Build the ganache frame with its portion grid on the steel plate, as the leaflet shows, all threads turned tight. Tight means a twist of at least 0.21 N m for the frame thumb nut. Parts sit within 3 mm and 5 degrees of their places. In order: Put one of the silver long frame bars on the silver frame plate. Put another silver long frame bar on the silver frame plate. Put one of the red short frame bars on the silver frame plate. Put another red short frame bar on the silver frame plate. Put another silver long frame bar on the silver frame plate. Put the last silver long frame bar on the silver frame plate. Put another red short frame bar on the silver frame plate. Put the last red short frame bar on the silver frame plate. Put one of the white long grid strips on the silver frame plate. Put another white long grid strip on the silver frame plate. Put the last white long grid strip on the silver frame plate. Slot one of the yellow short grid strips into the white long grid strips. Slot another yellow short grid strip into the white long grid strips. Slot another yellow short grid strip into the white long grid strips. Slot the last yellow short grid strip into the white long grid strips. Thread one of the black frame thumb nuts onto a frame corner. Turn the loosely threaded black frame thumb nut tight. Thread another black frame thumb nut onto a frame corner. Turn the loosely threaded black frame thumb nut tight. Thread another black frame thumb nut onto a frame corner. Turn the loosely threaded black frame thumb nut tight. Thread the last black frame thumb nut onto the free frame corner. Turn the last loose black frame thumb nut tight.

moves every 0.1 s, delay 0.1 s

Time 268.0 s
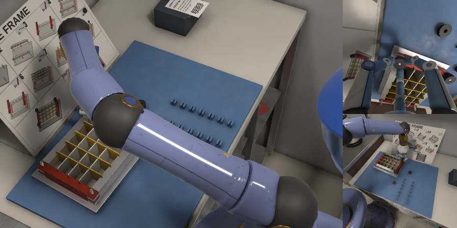C550 R442758466500600500574500433023t500480646i518510646m483506645e474681392

R501500502500517500500i488492494m509495495
R502500501501511500500i487492494m510497496
hold
hold
R502500502500506500500
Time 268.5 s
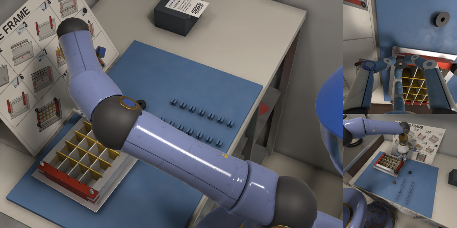C550 R442758466501600501560500420023t500481646i520508646m483505645e473682392

R502500502500511500500i486494494m510497496
R503500502500514500500
R503501501500514500500e497506499
R503501501500514500500i486495494m512494494e491519496
R502500501500513500500e485540491
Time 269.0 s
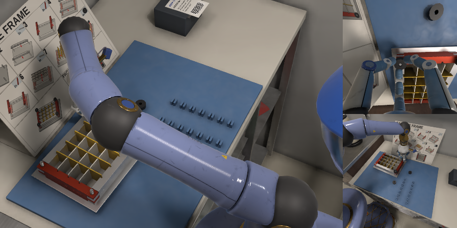C550 R443758466500600500540500409023t500482646i519506646m481509646e472685391

R500500500i487498495e488536492
R500500500e495518497
Ri486500495m513490493
hold
Rt500507497i489500496m509492495
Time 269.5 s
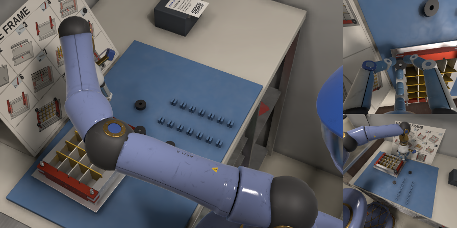C550 R443758466501600500535500406025t500481646i520506646m481511647e469695390

Rt500502499i496500499m503497499
Rt500499500i501500500m500501500
Rt500499500m499501500
Rt500498500i501501500m499501500
Rt500498500i502502500m498501500
Rt500494500i505505500m495503500
Rt500494500i504505500
Rt500495500i502505500m497502500
hold
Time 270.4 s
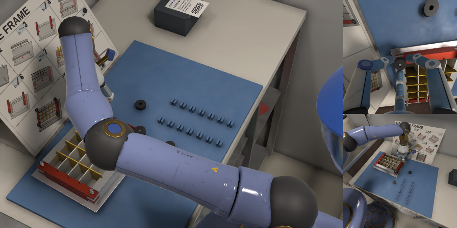C550 R443758466501600500535500406037t500474646i524511646m476514647e469695390

Rt500498501i500502500
hold
R500500500500497500500i500501500
R500500500500479500500
R500500500500459500500
R501499500500448500500e501495498
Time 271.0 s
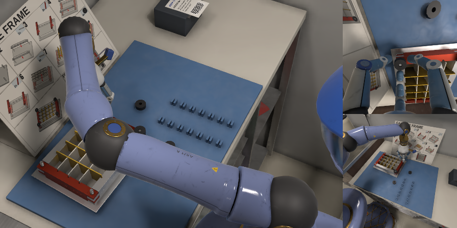C550 R443758466501600500546500411040t500472647i524514646m476514647e469694390

R501499500500445499500
R500500500500443499500e501496500
R500500500500443500500
R500500500500443500500
R500500499500444500500e501494500
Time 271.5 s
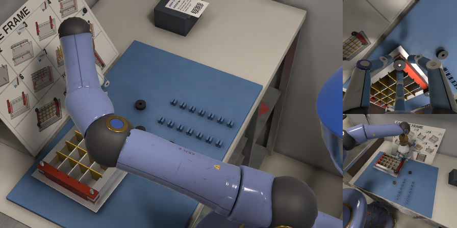C550 R443758466500600501600500502040t500472647i524514646m476514647e470690389

R500499500499446500500
R500499500499452499500
R500500500500470500500
R500500500
hold
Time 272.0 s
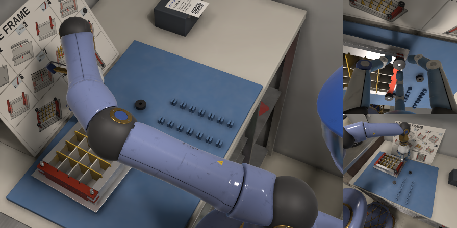C550 R443758466499600501571500571040t500472647i524514646m476514647e471687390

R500500500500500500500
R500500500
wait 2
R500500499
R500501499499500500500t500503500i498499500m502498500
Rt500509500i493496500m507496500
Rt500507500i495497500m506497500
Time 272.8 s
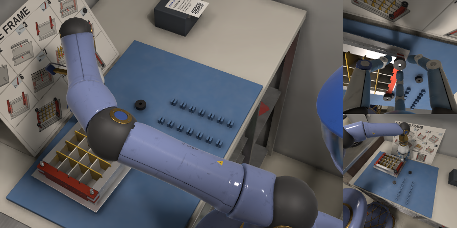C550 R443758466499600500570500571039t500472647i524514646m476514647e471687390

R500500500t500505498i495497498m506497498
Rt500508497i490494496m510494496
Rm509494496
R500499500500501500500
R500499500500504500500t500506497i493496497
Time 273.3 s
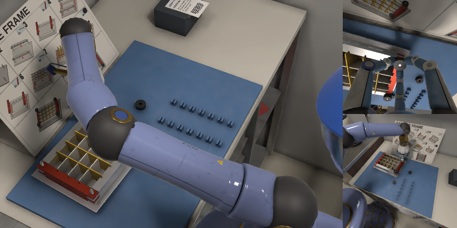C550 R443758466499600500571500571024t500480646i517510646m482510646e471688390

R500500500500508500500e498505499
R500500500500509500500
R500499500500509500500
Rt500507497i491497496m508494496
R500500500500502500500t500508497i489497495m509492495
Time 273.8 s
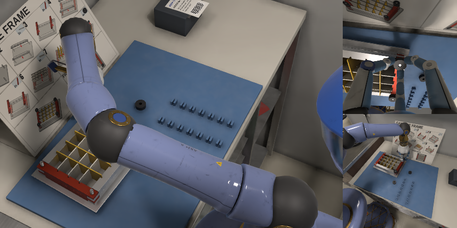C550 R443758466499600500579500561024t500480646i518508646m483511646e470689390

Rt500509496i488496494m510491494
Ri487496494
R500499500500501500500t500509496
R500499500500505500500m510490494
R500499500500509500500i487497495
R500499500500507500500
hold
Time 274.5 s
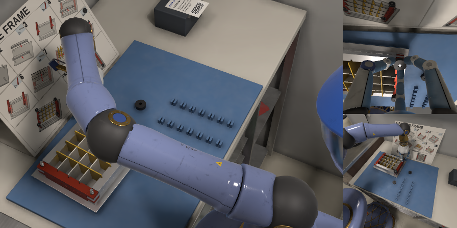C550 R443759466500600500583500555023t500480646i518508645m483511646e470689390

hold
Ri487499495m509488494
hold
hold
R501499499
hold
Ri486500495m509487494
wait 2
R501499499500505500500
R501499499500509500500
R501499500500508500500i485501494m509488494
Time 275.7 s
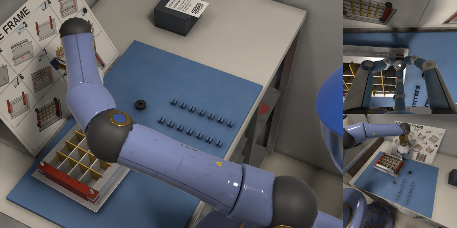C550 R443758466499600500587500550023t500480646i518508646m483510646e470689390

hold
hold
R500499499500505500500
R500499499500509500500
R501499499500507500500
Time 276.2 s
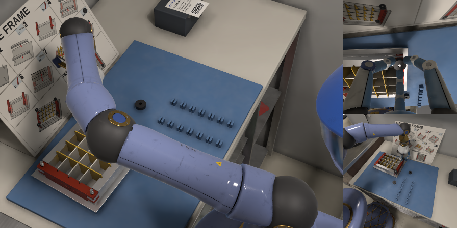C550 R443758466499600500591500542023t500481645i518507645m483511646e470689390

Rt500507497i484503494m508486493
R501499499500502500500
hold
hold
R501499499500505500500m508485493
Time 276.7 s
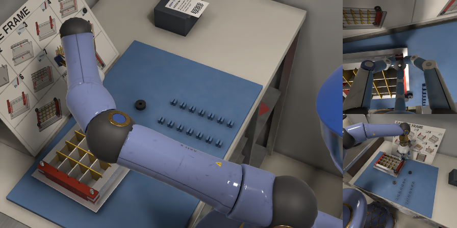C550 R443758466499600500592501538023t500481645i518507645m483511646e470689390

R501499499500509500500
R501499499500508500500
hold
hold
R500498499t500506498i489499496m508492496
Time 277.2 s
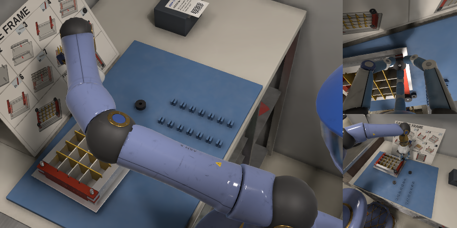C550 R443758466499600500595501530023t500481646i519506645m484512646e470689390

Rt500502500i496501499m502496499
R501498499t500499500i500501500m499500500
Rt500498500i501501500
Ri501502500m498500500
R500497500t500498500m498501500
R500489500t500497500i501503500m497501500e500499501
R503480501500498500500t500498499i500502499m498501499
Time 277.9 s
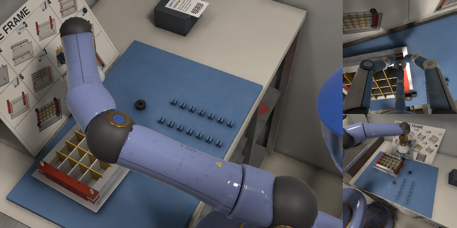C550 R443758466499600500596501530028t500478646i522507646m482512646e470689390

R515477506500489500500t500497500i503503500m497501500
R528479511500477499500t500497500i503504500m497501500
R535487514500467499500t500497501i502504501m497501501
R537495514500461499500e508486508
R537500514499458499500t500498501i500502501m498500501e508490510
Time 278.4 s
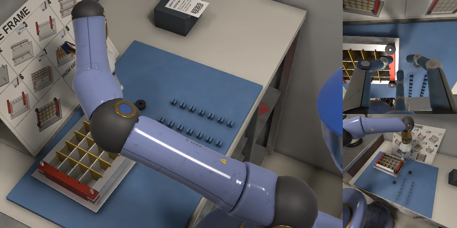C550 R453748470500600501582500557036t500474646i524512646m478514646e473682391

R537503514500458499500e508491511
R536511514500464500500m499500500e507494512
R532520512500471499500
R520524508500484499500
R508522503500494499500
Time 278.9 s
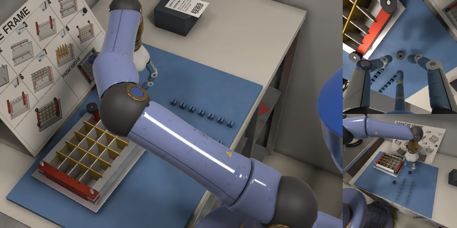C550 R472753477500600500528500596039t500472647i524514647m476514647e477678397

R502513500
R500504500500500500500
hold
hold
hold
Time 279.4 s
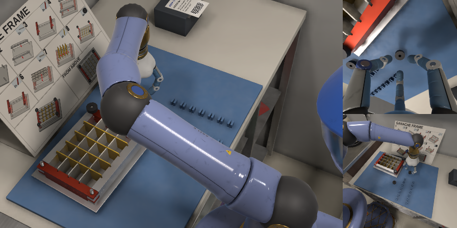C550 R474759478500600500523500597039t500472647i524514647m476514647e477680398

R500500500
hold
R500501500
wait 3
R499506500
R499513500
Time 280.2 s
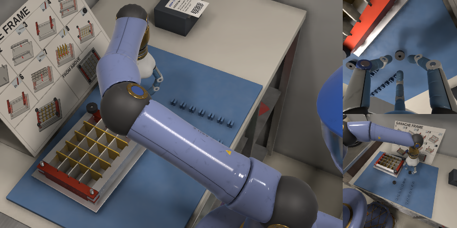C550 R473760478500600500523500597039t500472647i524514647m476514647e477680399

R500519500
R500520500e496512501
R501517500
R500512500
R501507500
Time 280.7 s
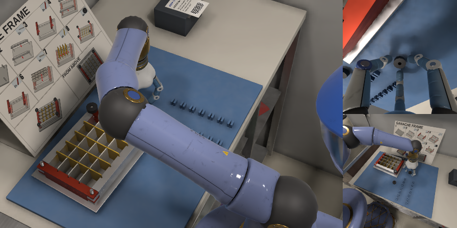C550 R473769478500600500523500597039t500472647i524514647m476514647e475685400

R500503500t500503500i497498500m502499500
Rt500505500i495497500m504498500
Rt500506500
Rt500505500i495497500m504497500
Rt500505500i495497500m504497500
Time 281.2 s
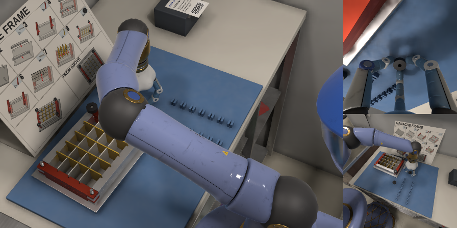C550 R473770478500600500523500597029t500478647i519511647m480512647e475686400

Rt500504500m504497500
Rt500502499i497498498m503499499
Rt500506497i492495495m507496496
R500499500t500510495i487493493m512493494
R500489500t500510495i487493493m512493493
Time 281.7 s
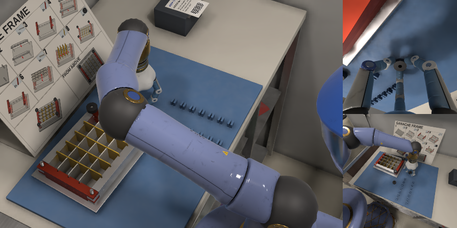C550 R473770478500600500523500597024t500480646i517510646m482510646e475685400

R499477499500498500500m513493494
R494466493500491500500t500510496i487493494
R486460487500483500500e503478484
R479467480500471500500m513493494e501481480
R476480477500461500500e500484480
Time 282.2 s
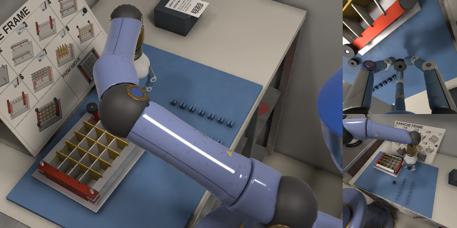C550 R468754473500600501499499600023t500481646i517510646m482510646e476676393

R476491477499456500500e501486483
R478497479499456499500e501489486
R479499481499456500500e502491488
R480500481499456500500
R482500482499456500500
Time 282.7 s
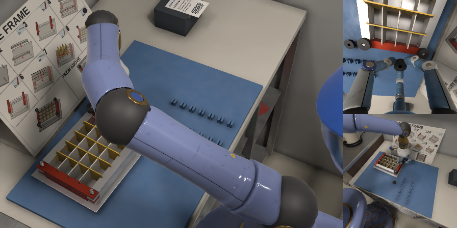C550 R456751462500600500426500568023t500481646i517510646m482511646e477670386

R482500483500456500500
R482499483500456500500e503492492
R483499483500457500500e502494493
R483500483499456500500e502494494
R484500484499456500500e503494496
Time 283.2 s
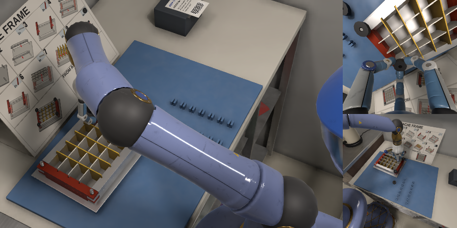C550 R447751453500600500400500493023t500481646i517510646m482511646e479666382

R484500484500456500500
R483500484500456500500
R483499484500456500500
R483499484499456500500e502496498
R483500483499456500500e501498497
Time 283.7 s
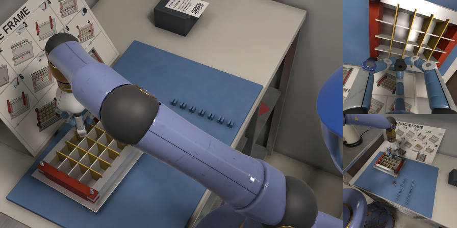C550 R438751444500600500437500422023t500481646i517510646m482511646e481662381

R482500482500457500500e501498498
R481499482500457501500e502498498
R481499481500456501500e501498499
R480501480500456500500e499500499
R478500479500457500500e498502499
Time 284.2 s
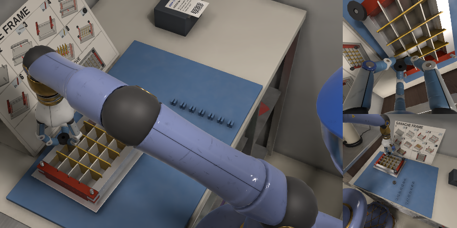C550 R427751434500600500513500401023t500481646i517510646m482511646e481662379

R477501478499459500500e497504499
R478503478499463500500e497504502
R482506482500473500500e499503506
R487508488500484501500m512492494e500502507
R493506494500492501500
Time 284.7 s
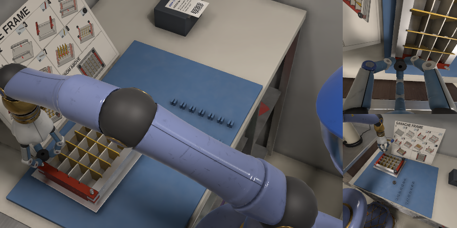C550 R417753425500600500565500424023t500481646i517510646m482511646e480664381

hold
hold
hold
hold
Ri486494494
hold
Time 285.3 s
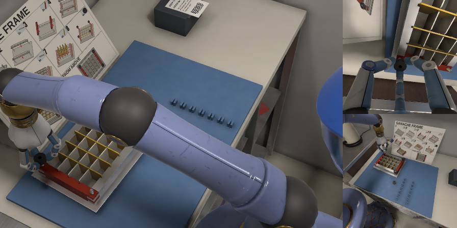C550 R417754424500600500566500425023t500481646i517510646m482510646e480664381

R500501501t500508496i488495494m512493494
R500503501499500501500e502499507
R500503500i489494495m511494495e503498508
R500502501t500508497e503498506
Re502500505
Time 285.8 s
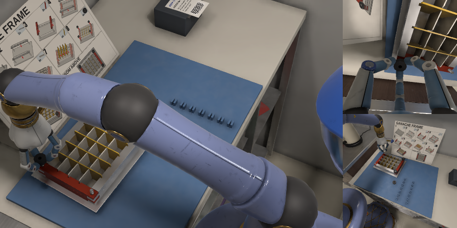C550 R417755424499600499566500425023t500481646i516510646m482510646e481663384

R500501500
Ri489495495e502499503
R501500499
hold
R501500500
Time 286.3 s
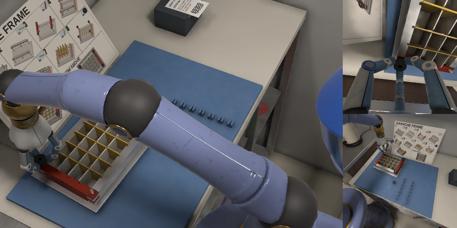C550 R417756424499600499566500425023t500481646i516510646m482510646e481663385

R501501501
R500502501
R500503500
R500504500
R500504500
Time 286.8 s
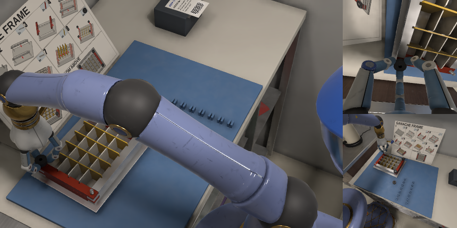C550 R417757424499600499566500425023t500481646i516510646m482510646e481663385

R500503500500513500500
R501502500500536500500
R502501500500552499500
R501501500500558499500
R501501501500560500500
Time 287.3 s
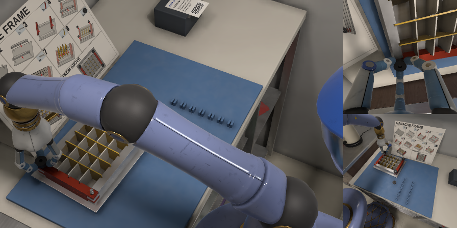C550 R417758424499600499517499402023t500481646i516510646m482511646e480664383

R501501501500559500500e494505486
R501501501500559499500
R500500500500559499500
R500500501500558500500
R500500501501558500500e494508487
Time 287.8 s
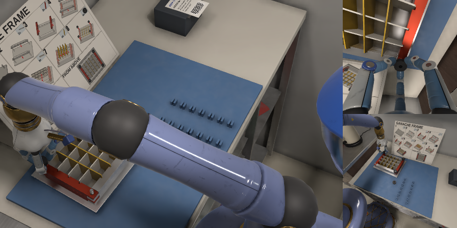C550 R417758424499600499415499447023t500482646i517510647m483512646e476667376

R500500501501559500500
R500500501500560500500
R500500501500560500500
R499499501500559500500t500506497i487496495m508492495e493511489
R499499501500559500500
